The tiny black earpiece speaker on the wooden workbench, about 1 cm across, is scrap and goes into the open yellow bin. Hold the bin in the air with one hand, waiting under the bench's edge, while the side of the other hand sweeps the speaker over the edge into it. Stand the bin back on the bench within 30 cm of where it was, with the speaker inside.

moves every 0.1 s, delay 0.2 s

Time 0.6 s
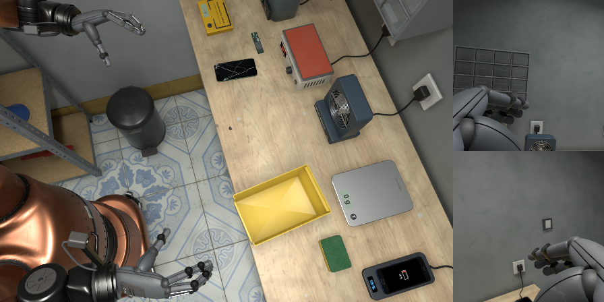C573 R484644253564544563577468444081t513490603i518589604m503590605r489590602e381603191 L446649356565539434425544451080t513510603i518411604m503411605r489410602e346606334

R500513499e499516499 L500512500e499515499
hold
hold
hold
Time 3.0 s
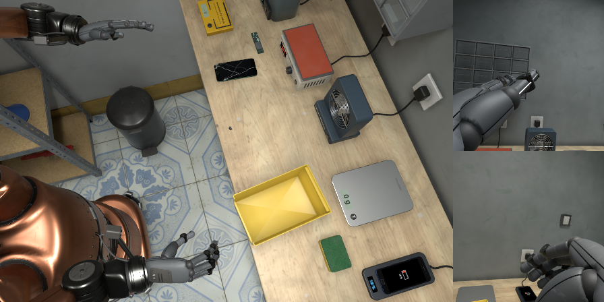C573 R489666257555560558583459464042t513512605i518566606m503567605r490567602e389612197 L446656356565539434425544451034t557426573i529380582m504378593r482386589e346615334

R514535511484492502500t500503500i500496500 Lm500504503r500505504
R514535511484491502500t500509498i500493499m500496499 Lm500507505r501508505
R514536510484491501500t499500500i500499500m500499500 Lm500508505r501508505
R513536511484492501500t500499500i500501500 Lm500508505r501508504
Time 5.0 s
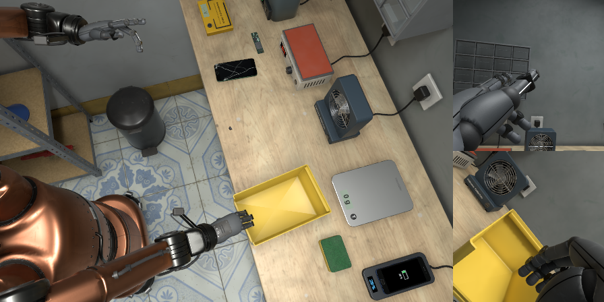C573 R509719272533593514586464536032t513518604i518562605m503562605r490562602e425631228 L446656356565539434425544451008t557426573i529378579m504433609r488440603e346615334

R507520504 Lm500509497r501508497
R510532506 Li500501501m500501500r500501500
R511538506 Lt499499499i499504504m500504499r501503499
R507538503 Li499507508m500507497r501506498
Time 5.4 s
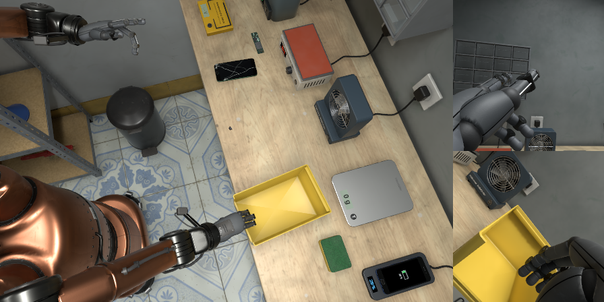C573 R511725273533593514586464536032t513518604i518562605m503562605r490562602e428634229 L446656356565539434425544451002t557426573i529378579m504445605r489450599e346615334

R503535501t500504500i500495500m500495500r500495500 Lt498498499i498513512m500512495r501510496
R500528501 Lt497498499i498514512m500510496r501508496
R500519500i500495500m500495500r500495500 Lt496498499i498514510m500507497
R500510499t500503500i500496500m500496500r500496500 Lt497498499i498515509r500501499
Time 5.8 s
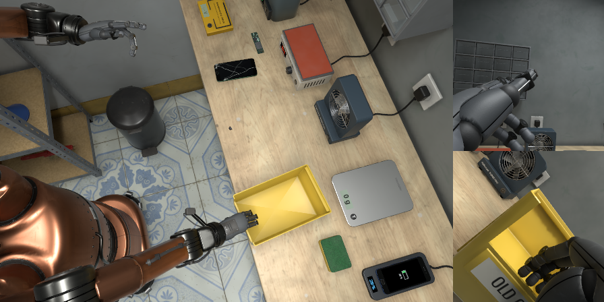C573 R513741274533593514586465536028t513519604i518559605m503560605r490560602e436646232 L446656356565539434425544451000t556425572i527388589m504453602r490457597e346615334

Ri500498500m500499500 Lt497498499i498515507m500501499
Rt501514497i500492498m500496499 Li498515506r500500501
Rt500504500i500495500m500495500r500494500 Lt498499499i498515504
Li498515503m500499501
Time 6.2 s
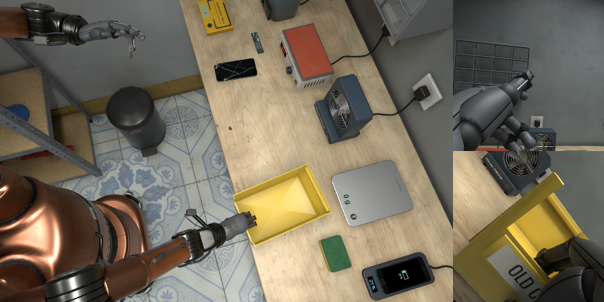C573 R513745274533593514586464536020t513523604i518555605m503556605r490555602e438650233 L446656356565539434425544451000t552422571i525406600m504458600r490459595e346615334

Rt499494501i500498501m500496500r500494500 Li498514502
Ri500496500m500495500r500494500 Li498514501
Ri500495500m500495500r500494500 Li498513499
Ri500495500m500495500r500494500 Li499512499
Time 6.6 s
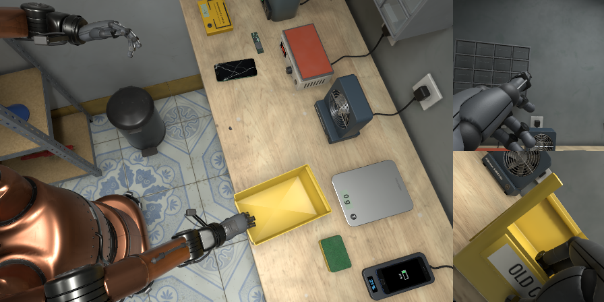C573 R513745274533593514586464536013t513525604i518550605m503550605r490549602e438650233 L446656356565539434425544451000t550422570i522424604m504457601r491459596e346615334

Ri500495500m500495500 Li499511498m500501500
Rt500503500m500499500 Li499511498
Rt502518495i499491496m500496498 Li499510497
Rt504532486i498483491m501492495r500496499 Li499508497m500499500
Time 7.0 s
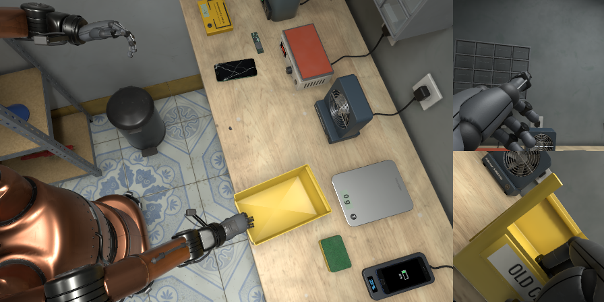C573 R513745274533593514586464536009t512522604i518544606m503544605r489543603e438650233 L446656356565539434425544451000t550422570i521439603m504457601r491459596e346615334

Rt506538478i498479486m501489493 Li499506497r500499500
Rt505533480i498479487m500491495r501493496 Li499505497m500497501r500498500
Rt505533481i497478487m500490495r502492496 Lt499499500i499504498m500497501r499497501
Lm500497501r499497501
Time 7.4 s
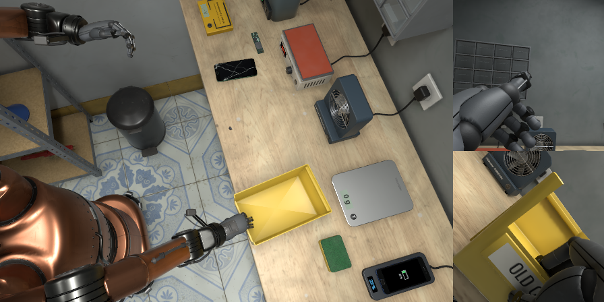C573 R513745274533594514586465536000t513532602i518541604m503542604r489542603e438650233 L446656356565539434425544451000t550422570i519449599m504456601r491459596e346615334

R500497500 Li500502499m500497501r499497501
R499492500500499500500t505533480 Li500500499m500497501r500497501
R499485500 Li500499500m500497501r500497501
R500478499501498499500 Lt501501500m500497501
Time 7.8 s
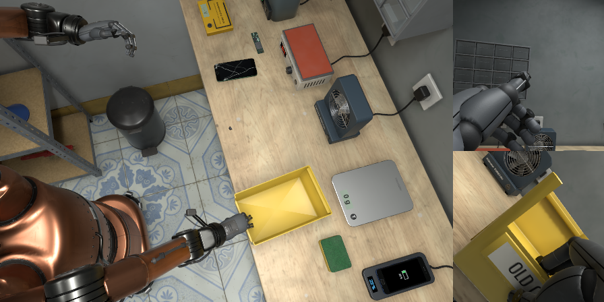C573 R513745274532594514586465536000t514531603i518541605m507541604r490541602e438650233 L446656356565539434425544451000t550421570i519453597m504453602r490456597e346615334

R500474500501498498500 Lt502501501i500498501
R499478500 Lt503502501
R499485500501499498500 Lt503502501m500499500r500499501
Lt503502501
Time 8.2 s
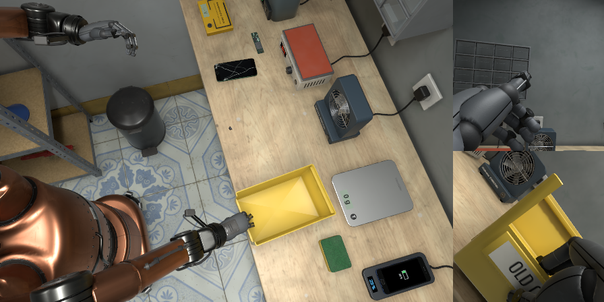C573 R513736274532593515585464538000t514531603i518541605m507541604r490540602e435645230 L446656356565539434424544451000t551422571i519451598m504450603r490453598e346615334

Lt503502501
hold
R500498500500500498500 Lt502501501
Rm498490494
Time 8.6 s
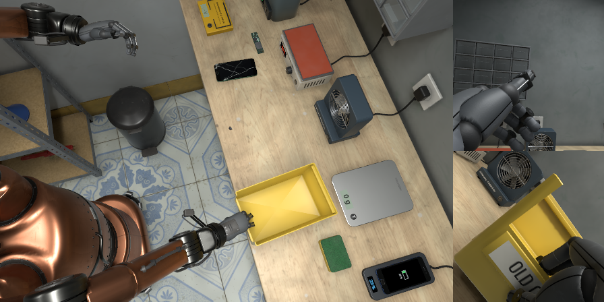C573 R513734274533593515585464539000t514531603i518541605m507540604r490540602e434643229 L446656356565539434424544451000t554424572i519450598m504449603r490452599e346615334

Lt501501500
Lt501501500
Rm500492495
hold
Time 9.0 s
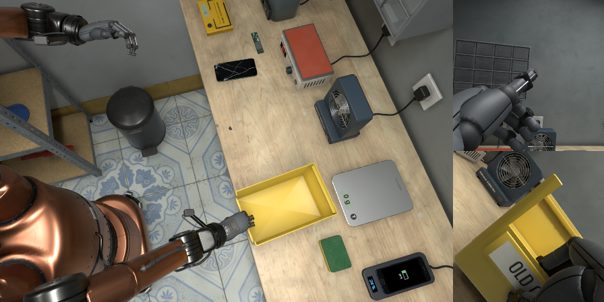C573 R513734274533593515585464539000t514531603i518541605m504540604r490540602e434643229 L446656356565539434424544451000t556425572i519450598m504449603r490452599e346615334

hold
Rm499491494
hold
hold
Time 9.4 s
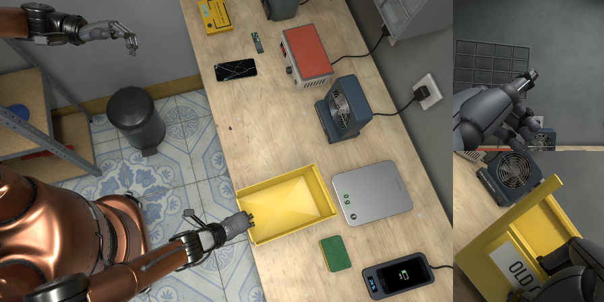C573 R513734274533593515585464539000t514531603i518541605m506540604r490540602e434643229 L446656356565539434425544451000t557425572i519450598m504449603r490452599e346615334

hold
hold
Rt503533480m501492495
hold
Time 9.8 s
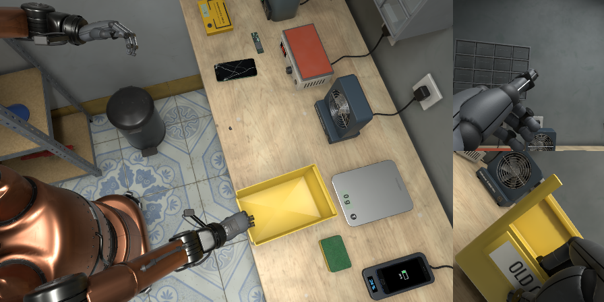C573 R513734274533593515585464539000t514531603i518541605m504540604r490540602e434643229 L446656356565539434425544451000t557426572i519450598m504449603r490452599e346615334

hold
Rm502493496
hold
hold
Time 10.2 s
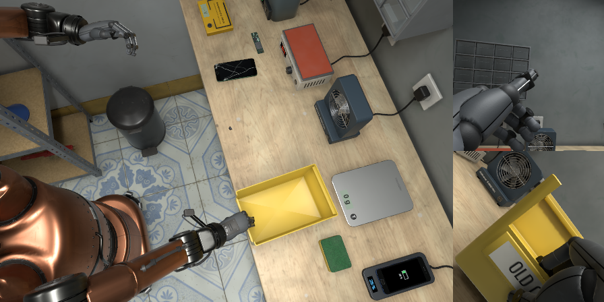C573 R513734274533593515585464539000t514531603i518541605m502540604r490540602e434643229 L446656356565539434424544451000t557426572i519450598m504449603r490452599e346615334

hold
hold
hold
hold
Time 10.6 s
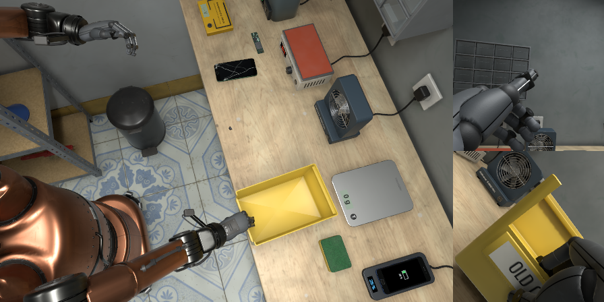C573 R513734274533593515585464539000t514531603i518541605m502540604r490540602e434643229 L446656356565539434425544451000t557426572i519450598m504449603r490452599e346615334

hold
hold
hold
Rt503533480i497477486m502492495r501495498
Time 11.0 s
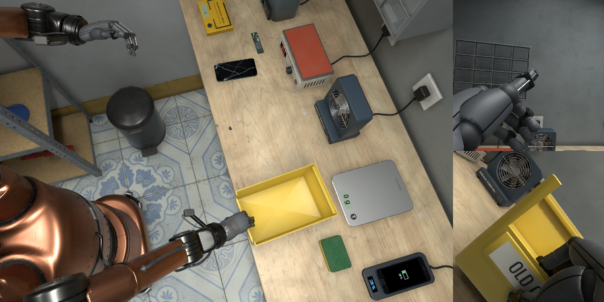C573 R513734274533593515585464539000t514531603i518541605m502540604r490540602e434643229 L446656356565539434425544451000t557426572i519450598m504449603r490452599e346615334

hold
hold
hold
hold
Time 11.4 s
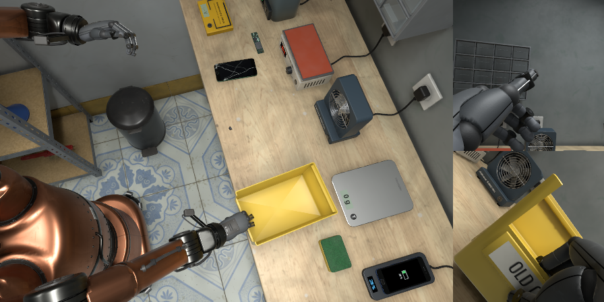C573 R513734274533593515585464539000t514531603i518541605m506540604r490540603e434643229 L446656356565539434425544451000t557426572i519450598m504449603r490452599e346615334

hold
Rm498491494r501494497
hold
hold
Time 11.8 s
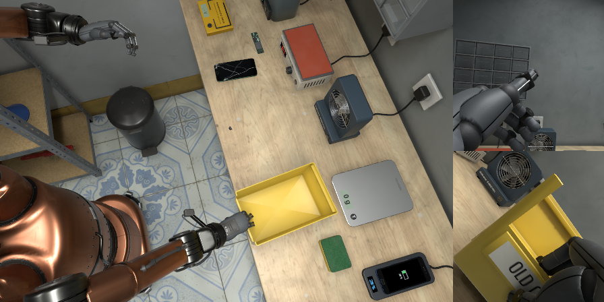C573 R513734274533593515585464539000t514531603i518541605m506540604r490540603e434643229 L446656356565539434424544451000t557426572i519450598m504449603r490452599e346615334

hold
hold
R496499502501497499500
R491499504501494500500
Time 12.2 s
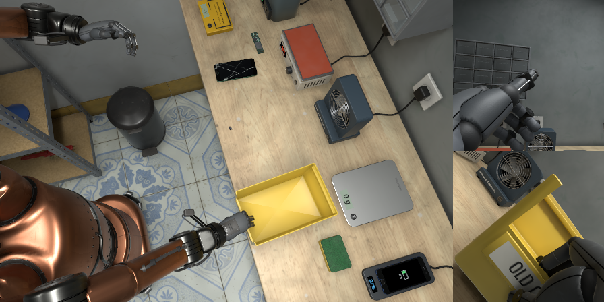C573 R513734274533593515585464539000t513531603i518541605m503540604r490540602e434643229 L446656356565539434424544451000t557426572i519450598m504449603r490452599e346615334

R486498506502490501500
R482498509502486502500
R480499510503483502500
R478499511503482502500
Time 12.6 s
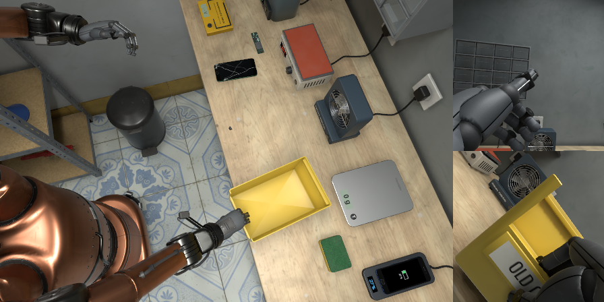C573 R509734277529594520581465548000t514531603i518541605m503540604r490539602e435642225 L446656356565539434424544451000t557426572i519450598m504449603r490452599e346615334

R478498511503482503500
R478499512503482503500
R478500511503482503500
R478500512503482503500 L500501499
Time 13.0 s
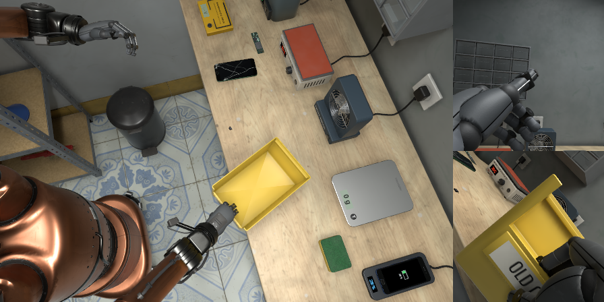C573 R499734282517594529568467566000t514531603i518541605m503540604r490539602e437646211 L446656356565539434424544451000t557426572i519450598m504449603r490452599e346615334

R478500512503483503500 L504506499498499501500
R479499511503483503500 L510513499496497502500
R480498511503483503500 L519524498494495503500
R480498511504483503500 L526533497492493504500
